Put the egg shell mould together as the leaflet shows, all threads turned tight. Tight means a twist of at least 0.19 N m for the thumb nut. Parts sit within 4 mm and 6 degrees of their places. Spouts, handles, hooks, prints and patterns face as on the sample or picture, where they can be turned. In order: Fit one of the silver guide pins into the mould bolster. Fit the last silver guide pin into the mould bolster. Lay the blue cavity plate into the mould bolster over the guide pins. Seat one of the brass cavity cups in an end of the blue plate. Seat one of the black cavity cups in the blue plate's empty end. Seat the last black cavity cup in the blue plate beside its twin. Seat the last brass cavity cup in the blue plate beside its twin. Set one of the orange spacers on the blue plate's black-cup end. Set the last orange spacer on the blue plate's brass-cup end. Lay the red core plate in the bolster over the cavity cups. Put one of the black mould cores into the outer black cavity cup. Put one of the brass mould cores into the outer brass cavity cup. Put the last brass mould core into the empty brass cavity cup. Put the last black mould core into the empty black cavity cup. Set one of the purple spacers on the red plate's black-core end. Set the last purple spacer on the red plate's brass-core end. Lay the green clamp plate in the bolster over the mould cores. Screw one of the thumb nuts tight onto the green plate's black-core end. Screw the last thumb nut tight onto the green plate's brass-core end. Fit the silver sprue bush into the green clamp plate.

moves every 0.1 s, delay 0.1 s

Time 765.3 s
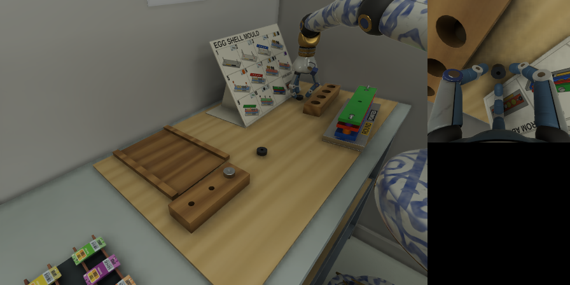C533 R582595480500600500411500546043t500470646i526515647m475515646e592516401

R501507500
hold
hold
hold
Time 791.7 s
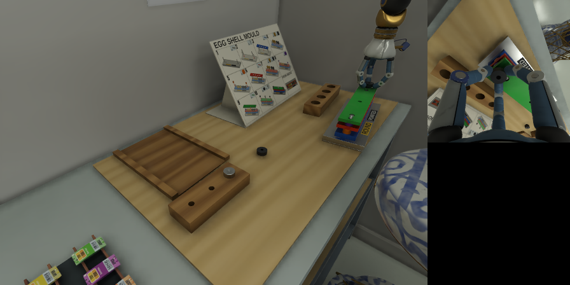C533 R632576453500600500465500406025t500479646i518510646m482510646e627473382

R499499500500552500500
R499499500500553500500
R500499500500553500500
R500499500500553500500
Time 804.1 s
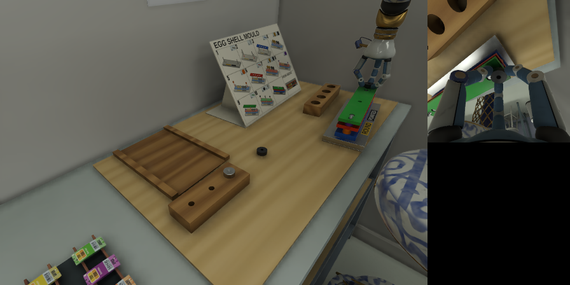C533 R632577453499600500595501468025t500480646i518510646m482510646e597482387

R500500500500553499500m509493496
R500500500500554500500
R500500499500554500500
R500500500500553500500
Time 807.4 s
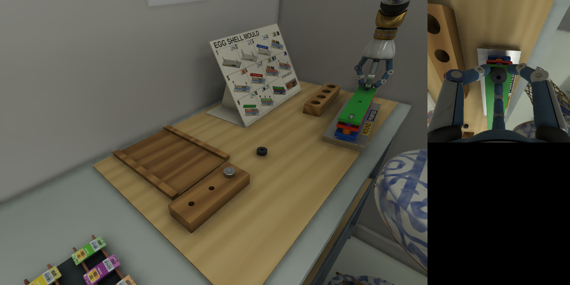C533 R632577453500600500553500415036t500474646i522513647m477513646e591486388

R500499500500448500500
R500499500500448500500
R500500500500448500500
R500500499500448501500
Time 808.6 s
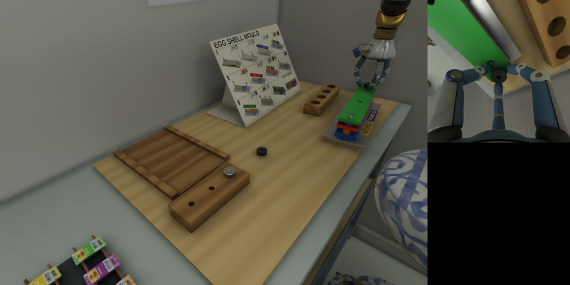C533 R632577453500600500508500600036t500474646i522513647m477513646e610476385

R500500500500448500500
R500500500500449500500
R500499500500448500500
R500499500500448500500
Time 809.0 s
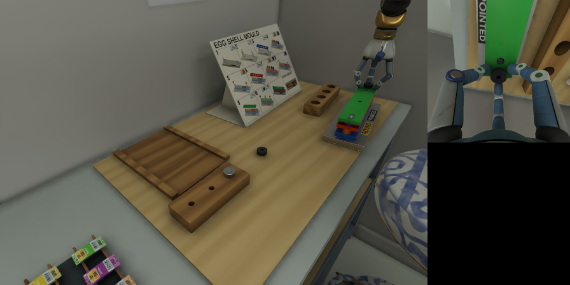C533 R632577453500600501441500581036t500474646i522513647m477513646e615475384

R500500500500448500500
R500500500500448500500
R500500499500448500500
R500500499500452500500
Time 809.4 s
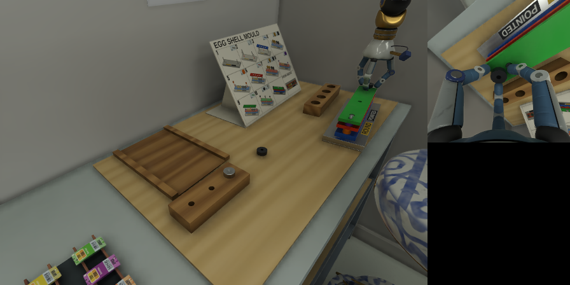C533 R632577453500600501400500504036t500474646i522513647m477513646e623474383

R500500500500471500500
R500500500500491500500
hold
hold
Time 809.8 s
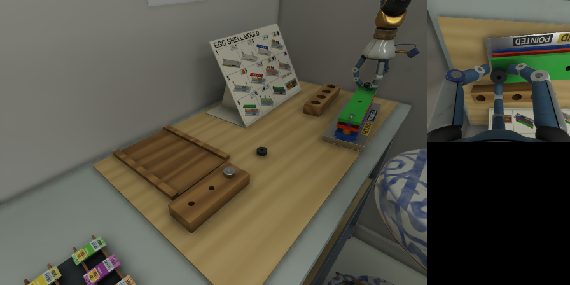C533 R632577453500600500405500468036t500474646i522513647m477513646e625474383

hold
R500500500500500500500
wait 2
Rt500504500i496497500m504498500
hold
Rt500504500i496497500
Rt500504500i496497500m504498500
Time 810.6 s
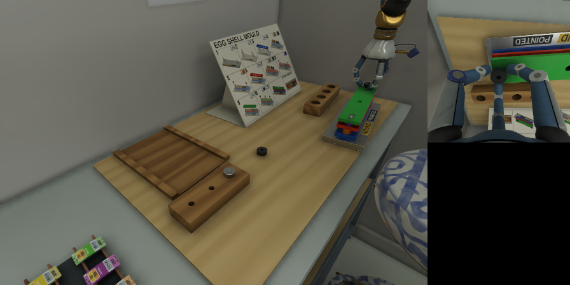C533 R632577453500600501405500468031t500477646i520512647m479512646e625474383

Rt500505500i496498500
Rt500499500i499500500m504498500
Rt500503499i495498498m503498499
Rt500506497i492495496m507496497
R500500500500512500500t500505498i494497497m504498498
R500500500500535500500e488500501
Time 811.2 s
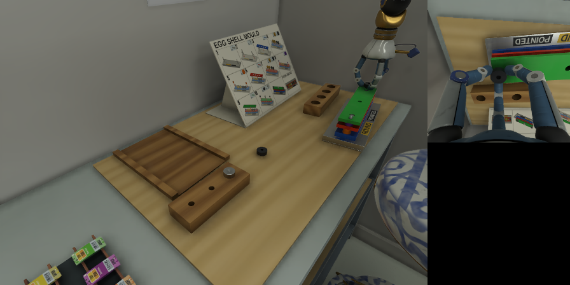C533 R632577453500600501404500471025t500479647i518510647m482511647e625474383

R500499501500550500500
R500499501500553500500i494497497m504497497
R500500500500554500500i493496497m505496497
R500500500500554500500t500505498i492496497
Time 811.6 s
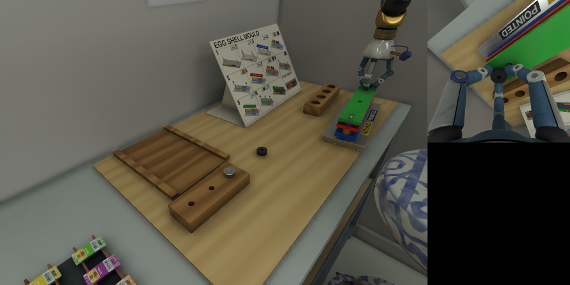C533 R632577453500600501406500533026t500479646i518510647m482511646e620474383

R500499500500554500500
R500499500500554500500
R500499500500555500500
R500499500500555500500
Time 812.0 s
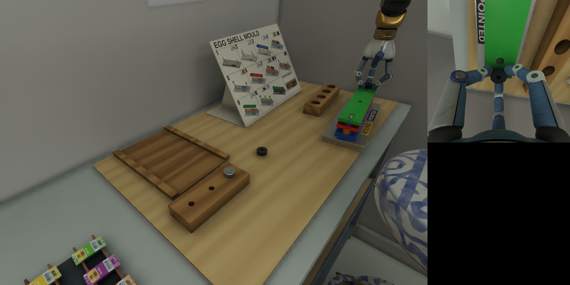C533 R632577453500600501471500596025t500479646i518509647m482511646e612475384

R500500500500554500500
R500500500500554500500
R500499500500554500500e483506502
R500499500500554500500i491499497m504494498
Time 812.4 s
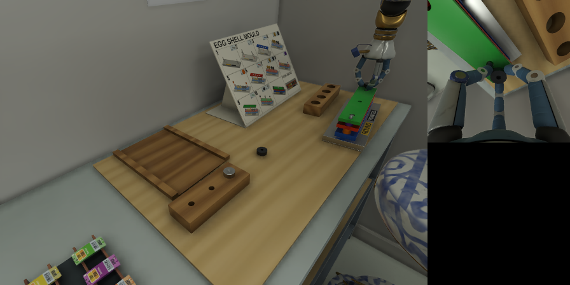C533 R632577453500600500551500586025t500479646i519508647m483512646e605477385

R500500500500555500500
R501500499500555500500i491501497m503490497
R501500500500554500500
R500500499500554500500
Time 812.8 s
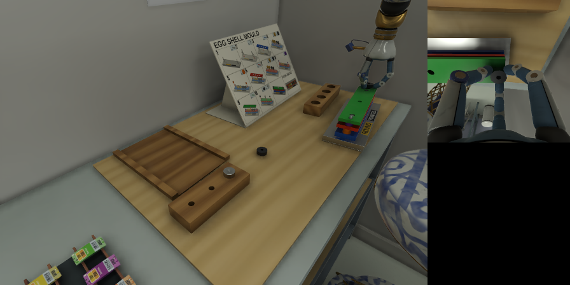C533 R632577453500600501598500519026t500479646i518509647m482512646e599481386

R500500499500555500500
R500500500500555500500i492498497m505495498
R500500500499542500500
R500500500500520500500m506497498
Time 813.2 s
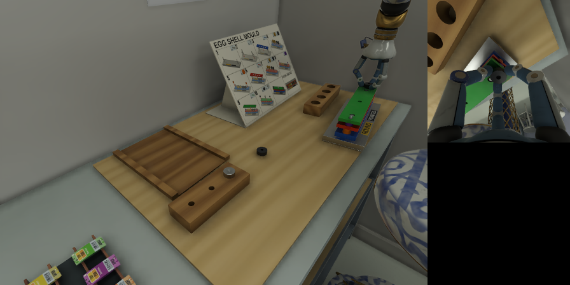C533 R632577453500600501586501449025t500479646i517510647m481509646e595483387

Ri493499497
Ri492499497m505494497
hold
Rt500509496i486496494m510491494
Rt500515493i480492489m516487490
R500500500500504500500t500516492i478492488m518486489
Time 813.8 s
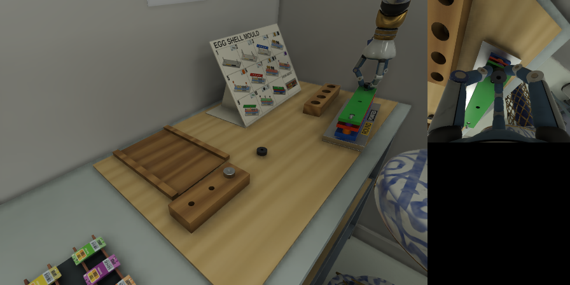C533 R632577453500600501576501435025t500479646i518509646m482511646e594484387

R500500499500512500500e494505501
R500499499500517500500t500515493i479492489
R500499500500519500500
R500500500500519500500i478493489
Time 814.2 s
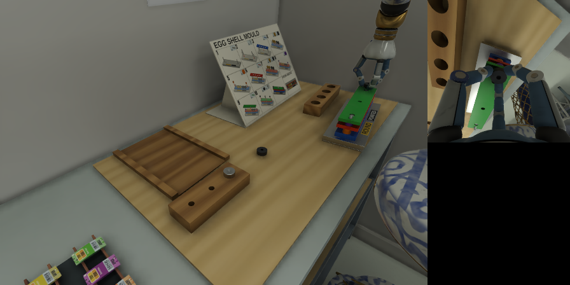C533 R632577453500600501565501424024t500480646i518509646m483511646e592486388

R500499500500519500500
R500499500500519500500i477495489m515483490
R500499499500519500500
R500499499500519500500i476499489m514481489
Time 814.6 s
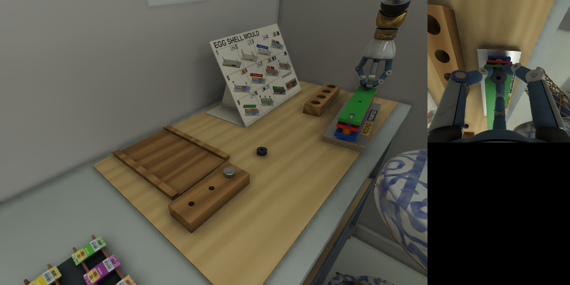C533 R632577453500600501541501409024t500480646i518506646m484513646e590487388

R499500500499518500500
R500500499499518500500i475501489m516482489
R500499499500519500500
R499499499500519500500
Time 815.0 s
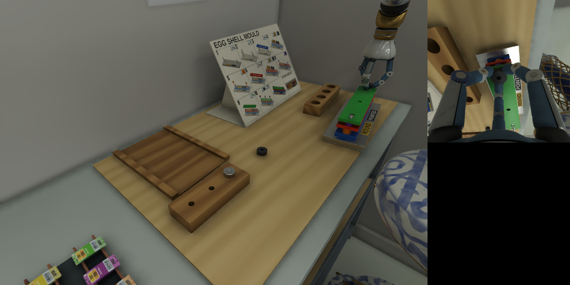C533 R632577453499600500514500401023t500481646i519505646m482511646e589489389

R499499499500519500500i474502489
R500500500500519500500i477496489m516483489
R500500500500519500500
R500499500500515500500
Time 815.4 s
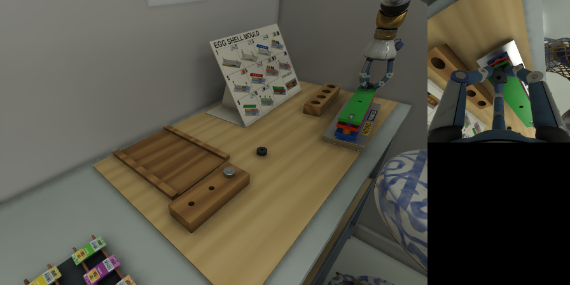C533 R632577453499600500486500401024t500480646i516511646m482511646e587490389

hold
hold
hold
R500500500500506500500
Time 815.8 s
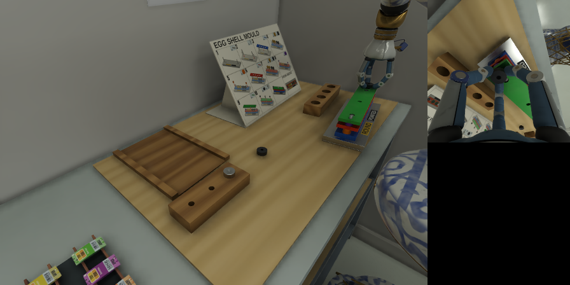C533 R632577453500600500474500403024t500480646i517510646m483511646e587491389

R500500500500511500500
R499500500500512500500
R499500500500510500500m515480488
R499500500500507500500
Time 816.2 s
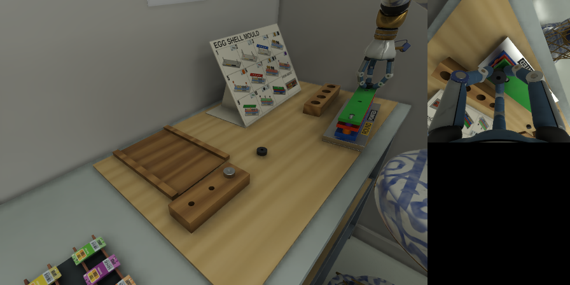C533 R632577453500600500461500408024t500480646i517509646m483513646e586492389

Ri476497489m514478488
Ri481492490
R500500501500501500500
Ri483490490
hold
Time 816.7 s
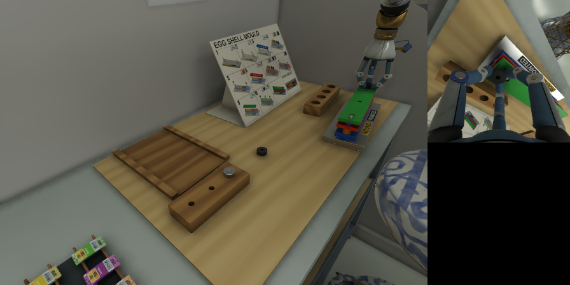C533 R632577453500600500457500410024t500479646i514513646m483512646e586492389

Ri484489490m513478488
hold
Rt500512495i488492494m513486492
Rt500504498i495497498m504494498
Rt500499500i500501500m500501500
R500500501t500499500i500501500m498500500
Rt500498500i501501500m497500500
Rt500498500m497500500
Rt500495500i506503499m495502500
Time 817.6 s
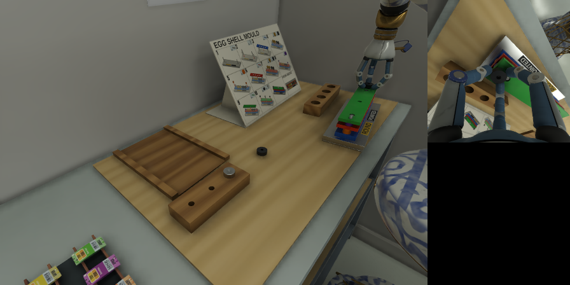C533 R632577453500600500457500410029t500477646i516515647m481514646e586492389

Rt500495500i509502499m494501500
Rt500496500i509501500
Ri505499500
R500499500i502499500
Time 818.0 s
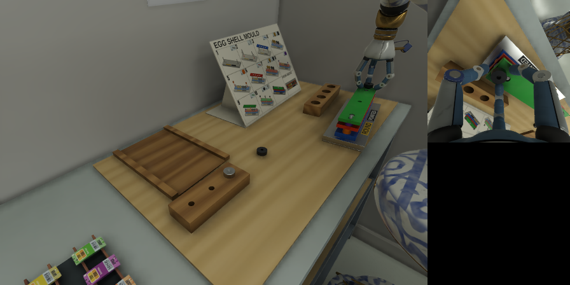C533 R632577453500600500457500410041t500472646i525516646m476515646e586492389

R500494500i500499500
R499488499500499500500
R496482497500495500500e496493494
R491479494500491500500
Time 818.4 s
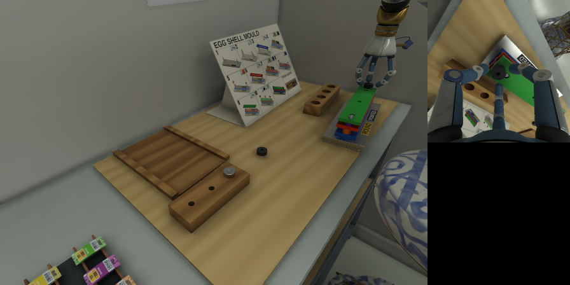C533 R631574452500600500458500409042t500471646i525515646m475515646e586491388

R480483487500487500500
R470491481500484500500
R465499478500482500500
R464504478499481500500
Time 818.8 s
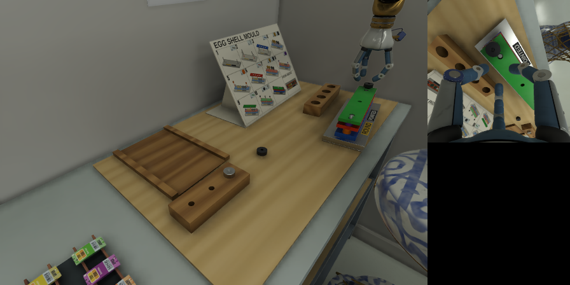C533 R621568446500600501479501402042t500471646i525515646m475515646e580484381

R465506478499482500500
R465507478500482500500
R465507477500482500500
R465507477499482500500
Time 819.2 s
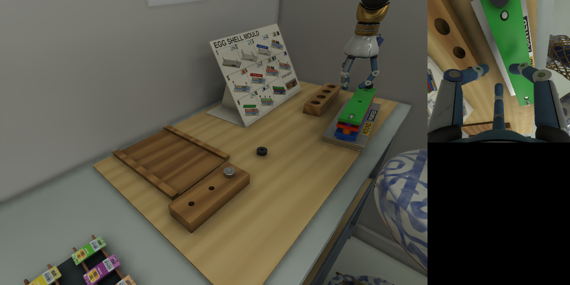C533 R603571435500600501511501401042t500471646i525515646m475515646e572477367

R465507478499482500500
R465508478500482500500e488495478
R465507478500482500500
R465507478500482500500
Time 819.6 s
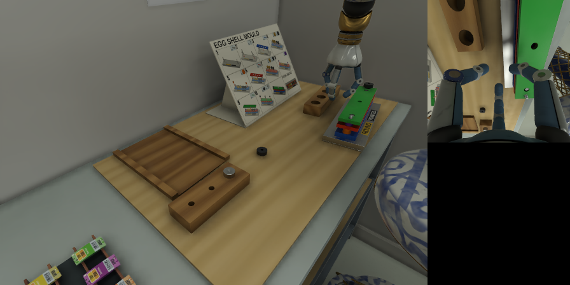C533 R587575426500600501538501407042t500471646i525515646m475515646e566474356

R465507478499482500500
R465507478499482500500
R465507478500482500500
R465507477500482501500
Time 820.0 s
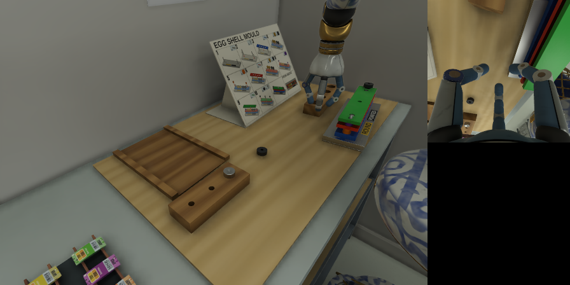C533 R571578416500600500562500422042t500471646i525515646m475515646e564472347

R466507478500482501500
R466507478499482500500
R465507478499482500500
R465507478500482500500
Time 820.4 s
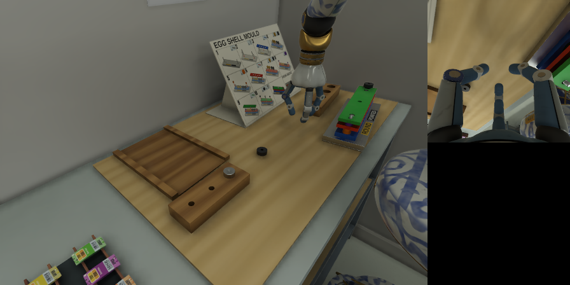C533 R557581407500600500580500439042t500471646i525515646m475515646e562471342

R465507478500482501500
R465507478500482501500
R465507478500482500500
R466507478500482500500
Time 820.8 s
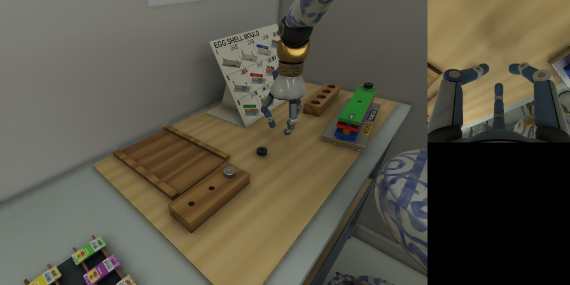C533 R539585396500600500595500467042t500471646i525515646m475515646e558473334

R470506481500484501500
R477504485500488501500
R484503490500492501500
R490502494499495500500
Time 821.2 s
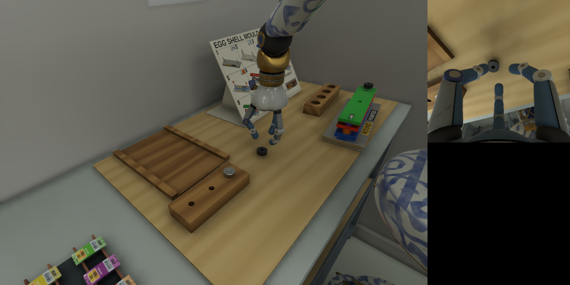C533 R529586390500600501599500485042t500471646i525515646m475515646e556474331

R495501497
hold
hold
hold
hold
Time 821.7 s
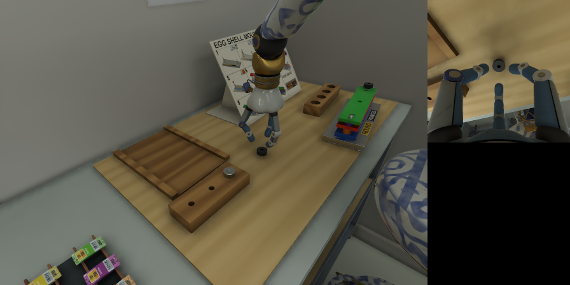C533 R527587389500600500599500488042t500471646i525515646m475515646e556475331

R501502500t500499500i501500500m499500500
R501506499
R500512499
R500517499501499500500
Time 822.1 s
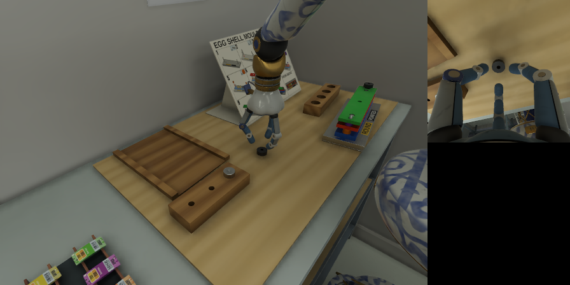C533 R527589389500600500599500488043t500471646i525515646m474515646e555475331

R500517500
R500514500
R500510500
R500507500
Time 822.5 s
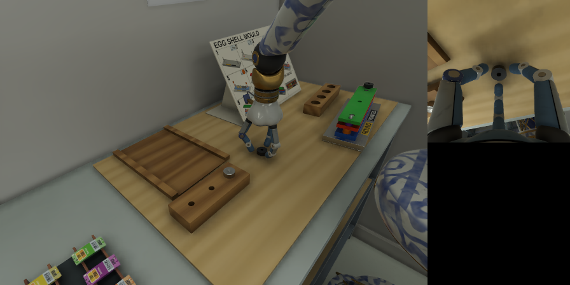C533 R527596389500600501599500489043t500471646i526515646m474515646e553479333

hold
R500501500
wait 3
Rt500504500i497498500m504498500
hold
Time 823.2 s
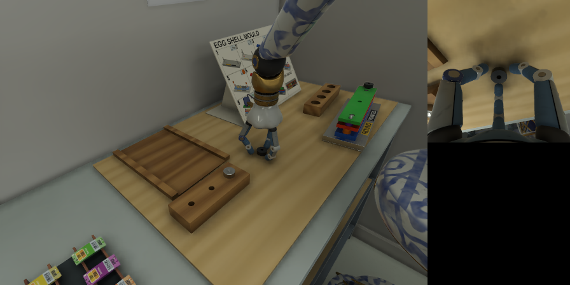C533 R527597388500600501599500489043t500471646i526515646m474515646e552480333

Rt500504500
Rt500504500i497498500m504498500
Rt500504500m504498500
Rt500504500i497498500m504498500
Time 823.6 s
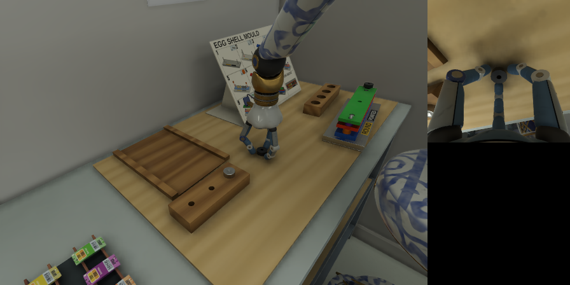C533 R527597388500600501599500489033t500476646i522513646m479512646e552480333

Rt500504500i497498500m504498500
Rt500504500m504498500
Rt500499500i497498500m499500500
Rt500502499i497499499m503498498
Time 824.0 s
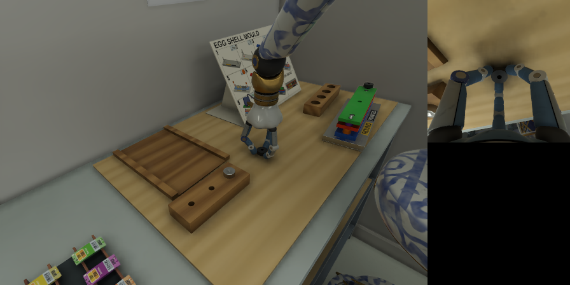C533 R527597388500600501599500489027t500479647i520511646m482511647e552480333

Rt500506497i493496497m507495496
Rm508495496
R501497500
R501493500500499500500m507496497
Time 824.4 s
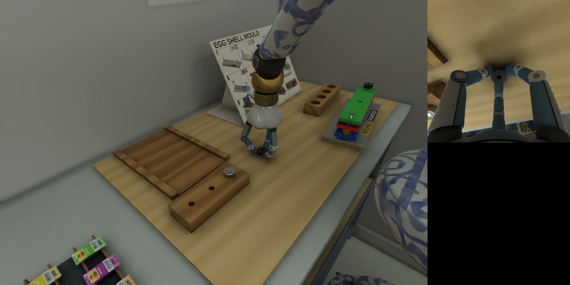C533 R527597388500600501599500489025t500480646i519511646m482510646e552480333

R505488501500496500500e505493497
R514485502499492500500e510488499
R524483504499488500500
R531482506500485500500t500507498i492495497m509495497
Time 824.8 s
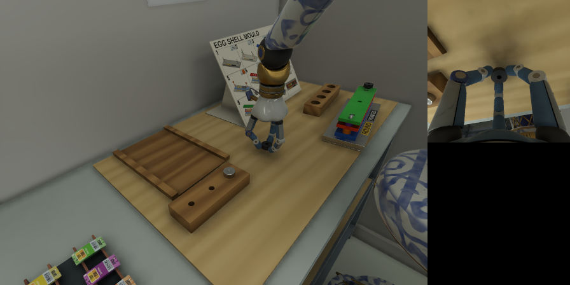C533 R531592389499600500600501498025t500480646i519511646m482510646e555476333

R536483507500483500500t500508497i491494496m510494496
R538485508500483500500
R538485507500483499500m510494495
R538485507500482499500
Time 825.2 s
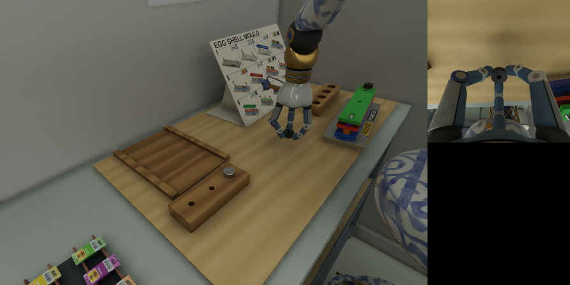C533 R550584392499600500596501527025t500480646i519511646m483510646e569464337

R539485508500482500500
R539485508500483500500
R538485508500483499500
R538486508500483499500
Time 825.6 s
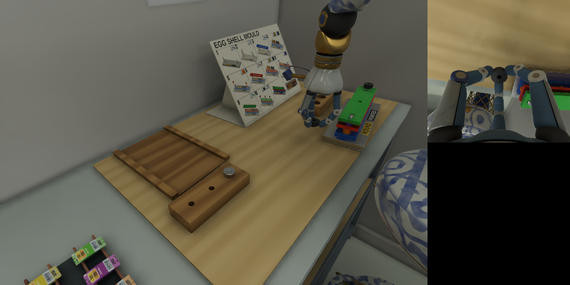C533 R567577395499600501585501552025t500480646i519510646m483510646e582457339

R538486507500483499500
R538486507500483499500
R535487507500484499500
R530489506500486499500
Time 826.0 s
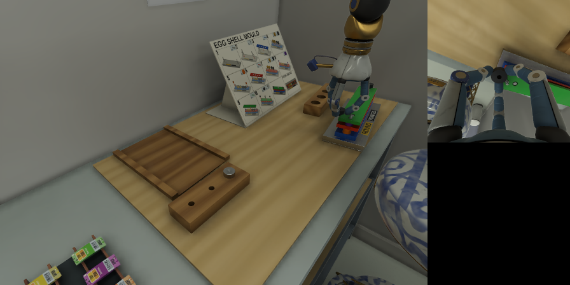C533 R582572398499600501571500570025t500480646i519510646m483510646e591453340

R522491504500490500500
R514494503500494500500
R507497502500486499500
R502499501500468499500
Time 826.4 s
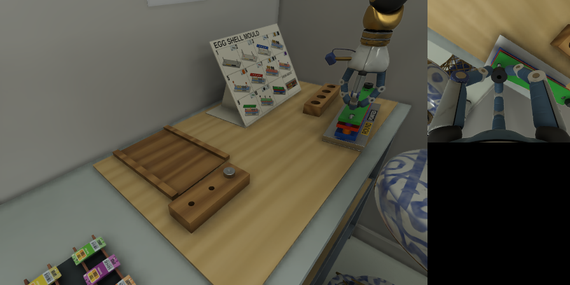C533 R591569400499600501555500584025t500480646i519510646m483510646e599451340

R500500500500455499500
R500500500500451500500
R500499500500451500500
R500499500500451500500
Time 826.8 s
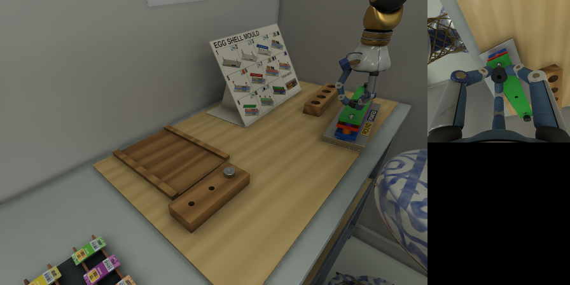C533 R591569400499600500495500600025t500480646i519510646m483510646e601451340

R500500500500451500500
R500500500500451500500
R500499500501451500500
R500499500501451500500
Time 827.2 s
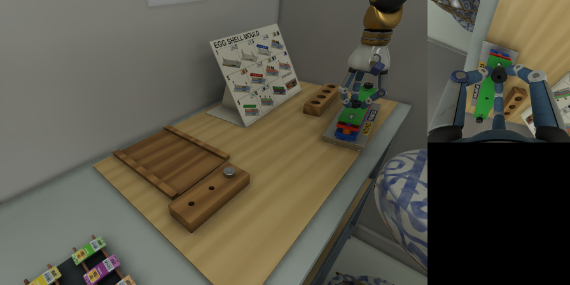C533 R591569400499600500428499569025t500480646i519510646m483510646e603451341

R500500500500451500500
R499500500500451500500
R499500500500451500500
R500500500500450499500
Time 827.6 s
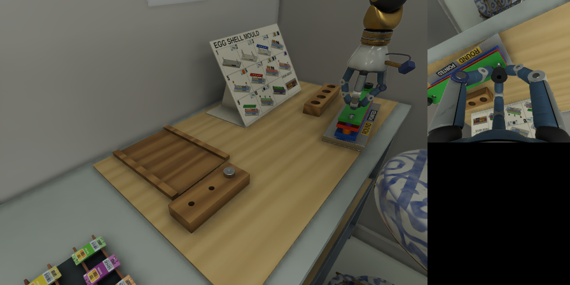C533 R591569400499600501400499501025t500480646i519510646m483510646e605450342

R500500500501451499500
R500499500501451500500
R500499500500451500500
R500500500500451500500
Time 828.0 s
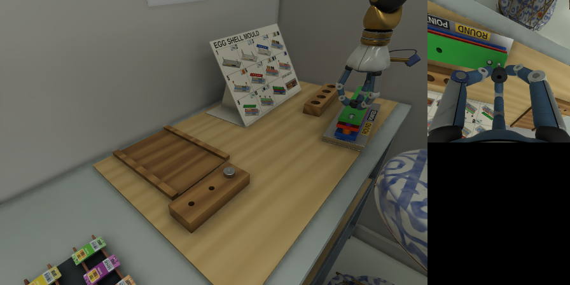C533 R591569400499600501427500432025t500480646i519510646m483510646e607450342

R500500500500451500500i490494495m509494496
R501499500500451500500
R500499500500462500500
R500500500500482500500
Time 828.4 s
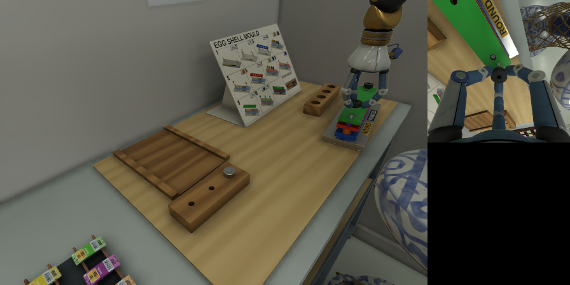C533 R591569400499600500497500400025t500480646i518510646m483510646e608450343

hold
hold
hold
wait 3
R500504500501499500500e495501501
